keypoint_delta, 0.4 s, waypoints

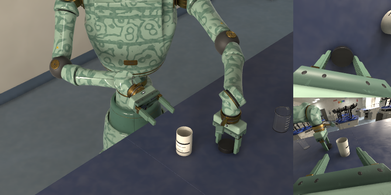R 30 1119 1346, 67 25 -70, -72 -1 -70, 86. L 260 1204 1279, -1 100 -1, -70 0 71, 69. Camera 1218, -1 61 79, 100 2 0

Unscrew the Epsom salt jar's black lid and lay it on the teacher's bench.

R499500500501499501502500500 L500500500484501516515500484
